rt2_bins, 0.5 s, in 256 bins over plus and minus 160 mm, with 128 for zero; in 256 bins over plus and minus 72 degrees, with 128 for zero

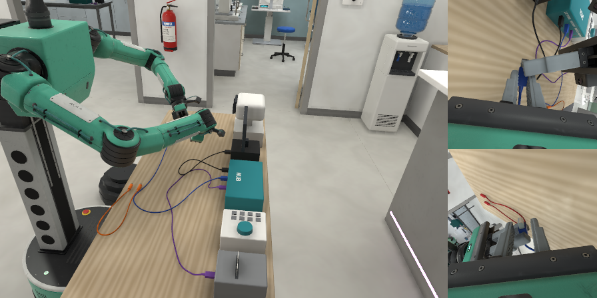R 572 94 911, -33 67 -66, -2 -70 -71, 27. L 551 104 908, 40 -65 -64, 0 -70 71, 14. Base. Camera 775 -1107 1573, -5 85 -52, 100 8 4

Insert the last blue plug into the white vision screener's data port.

0 136 96 152 125 126 132 193 137 135 127 133 128 128 255 128 128 128
